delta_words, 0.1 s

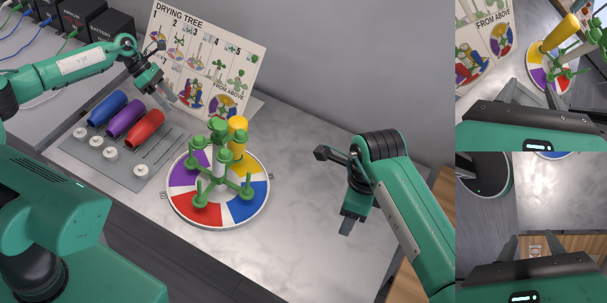R 277 810 487, 1 100 -1, 39 1 92, 60. L -132 997 980, 65 67 -37, -14 -37 -92, 61. Base. Camera 1141, 3 78 63, 100 -4 0

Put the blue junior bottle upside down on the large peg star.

R right 0 L left 28 down 3 away 13 tipnear 1 ccw 5 tipleft 8 B500500500
